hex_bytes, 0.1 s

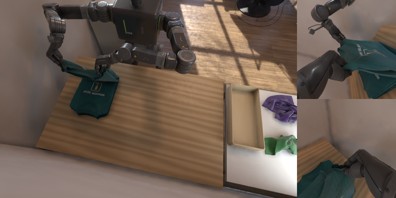R -533 752 561, 23 90 -36, -96 17 -21, 0, tips 16 40 125, 21 53 126, 1 51 126, -13 47 121, -28 49 109. L -288 761 518, -38 86 -33, 91 29 -29, 2, tips 16 -34 125, 21 -52 126, 1 -50 127, -12 -48 122, -27 -49 110. Base. Camera 1070, -1 92 40, 100 1 0

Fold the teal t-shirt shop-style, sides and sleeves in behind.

85184486C8037D2808FFF8008008008008008008008008008008008008008008007A482087B7FC8287F5FFF800800800800800800800800800800800800800800800800800800
